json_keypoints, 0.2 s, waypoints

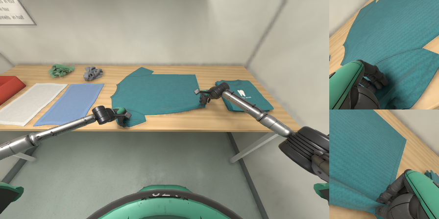R 619 -248 843, 0 0 -100, 100 -1 0, 0, tips 14 36 125, 21 51 126, 3 50 125, -12 47 122, -28 49 109. L 494 247 816, 1 -1 -100, -100 0 -1, 45, tips 15 -15 124, 21 -75 125, 4 -76 125, -13 -73 122, -27 -76 109. Base. Head 0 46. Camera 104 0 1371, 66 0 -75, 0 -100 0
{"right": {"points": [619.4, -248.2, 962.6, 609.3, -248.2, 842.6, 629.3, -248.4, 842.6], "thumb": [14.5, 36.3, 125.4], "index": [21.2, 51.0, 125.8], "middle": [3.0, 50.0, 125.4], "ring": [-12.5, 46.9, 122.0], "little": [-28.0, 48.6, 109.2]}, "left": {"points": [492.4, 248.3, 935.6, 461.6, 247.3, 815.1, 526.6, 247.4, 816.1], "thumb": [14.6, -15.3, 124.1], "index": [20.9, -74.9, 125.4], "middle": [4.3, -75.7, 124.9], "ring": [-12.7, -72.8, 121.6], "little": [-27.0, -76.4, 109.4]}, "base": [0.0, 0.0, 0.000], "head": [0.001, 0.800]}

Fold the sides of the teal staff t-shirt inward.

{"right": {"points": [619.8, -248.1, 962.5, 609.6, -248.1, 842.5, 629.7, -248.2, 842.5], "thumb": [20.0, 74.1, 106.6], "index": [19.1, 29.3, 115.7], "middle": [4.7, 40.5, 120.4], "ring": [-12.5, 47.7, 122.0], "little": [-27.8, 49.4, 109.1]}, "left": {"points": [491.8, 248.7, 932.3, 464.9, 247.7, 811.9, 521.7, 247.9, 812.6], "thumb": [14.6, -19.4, 124.1], "index": [20.9, -69.9, 125.4], "middle": [4.3, -72.6, 124.9], "ring": [-12.7, -67.8, 121.6], "little": [-27.0, -72.4, 109.4]}, "base": [0.1, 0.0, 0.000]}
